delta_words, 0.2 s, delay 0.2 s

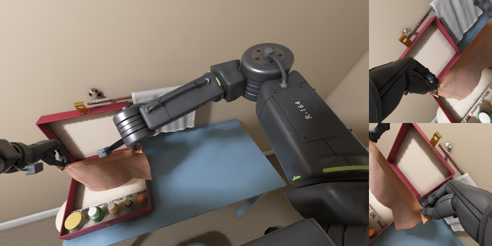R -165 404 287, 0 100 0, -53 0 84, 0, tips 13 29 106, 22 40 105, 3 40 105, -8 36 47, -18 35 43. L -362 404 226, 0 100 0, 4 0 -100, 0, tips 12 -34 105, 22 -44 106, 3 -44 105, -9 -36 47, -18 -35 42. Base. Camera 719, 0 72 70, 100 0 0

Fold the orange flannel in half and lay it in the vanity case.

R right 3 tipaway 0t503527489i494489495m501491494r500500500l500500500 L right 1 up 1 near 1 tipaway 0t503475489i495513494m501510495r500500500l500500500 B508557501
